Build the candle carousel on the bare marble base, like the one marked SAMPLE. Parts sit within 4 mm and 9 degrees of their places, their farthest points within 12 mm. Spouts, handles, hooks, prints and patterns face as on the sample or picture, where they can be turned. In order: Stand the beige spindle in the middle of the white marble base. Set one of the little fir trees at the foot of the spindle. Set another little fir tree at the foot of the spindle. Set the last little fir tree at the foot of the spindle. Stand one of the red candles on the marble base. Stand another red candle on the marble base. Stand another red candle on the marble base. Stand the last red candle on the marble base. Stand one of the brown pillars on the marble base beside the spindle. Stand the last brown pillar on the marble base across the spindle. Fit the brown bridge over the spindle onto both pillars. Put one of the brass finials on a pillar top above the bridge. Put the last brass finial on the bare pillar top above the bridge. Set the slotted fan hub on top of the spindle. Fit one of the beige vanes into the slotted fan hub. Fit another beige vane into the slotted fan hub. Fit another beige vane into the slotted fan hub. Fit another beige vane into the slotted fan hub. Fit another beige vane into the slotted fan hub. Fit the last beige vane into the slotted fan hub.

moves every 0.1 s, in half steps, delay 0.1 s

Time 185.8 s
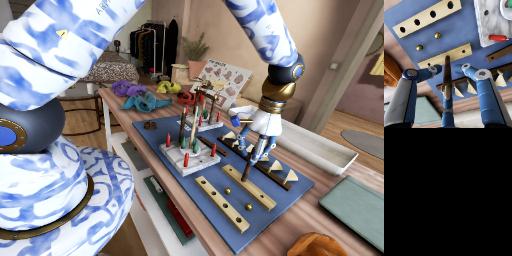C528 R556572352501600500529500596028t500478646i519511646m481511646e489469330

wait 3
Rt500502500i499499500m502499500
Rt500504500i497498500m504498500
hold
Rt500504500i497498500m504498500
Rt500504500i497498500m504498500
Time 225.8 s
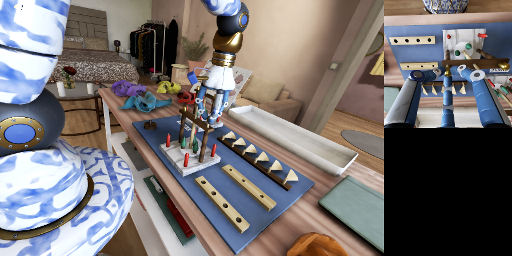C528 R523552369499600500494500600011t500486646i512507646m490506646e462456328

R500512500
R500512500
R500512500
R500518500
R500524500
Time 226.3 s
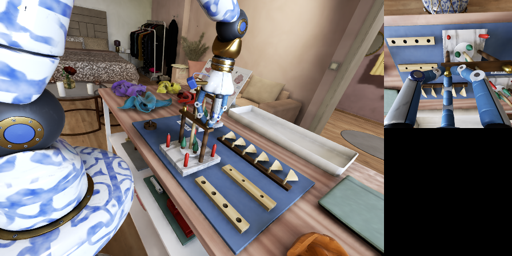C528 R523555369499600500494500600010t500486646i512507646m490506646e463456329

R500520500t500513493m513490491
hold
R498504499m515491491
R500500500
R500498500
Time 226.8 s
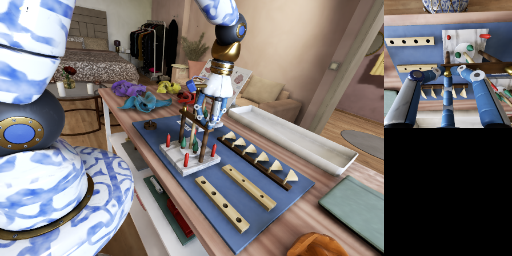C528 R523557369499600500494500600010t500486646i512507646m491506645e464456329

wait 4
Rt500506497i492495496m508495496
R500498500t500501500i499500500m501500500
Rt500499500i501500500m499500500
Rt500499500i501501500m499501500
Rt500498499i501501499m498501499
Rt500498499i502501499m498501499
Rt500494500i505503500m492504500
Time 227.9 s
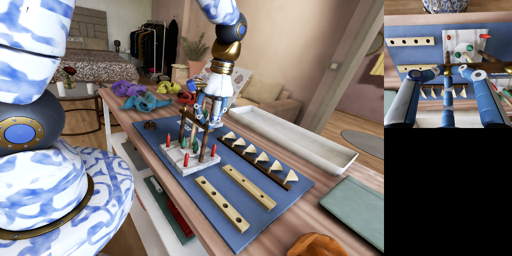C528 R523556369498600500494500600015t500483646i514508646m489507646e464456329

Rt500495501
Rt500497501m494503501
hold
R500496500t500501499m500499500
R500484500t500501499m500499500
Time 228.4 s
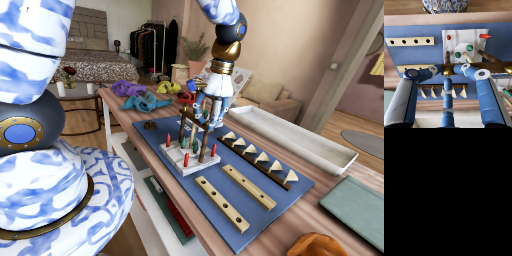C528 R523556369498600500494500600027t500478647i519511646m481511646e464456329

R494468499t500501500i500499500
R468452503
R439448510
R412468521500500500500
R401496533
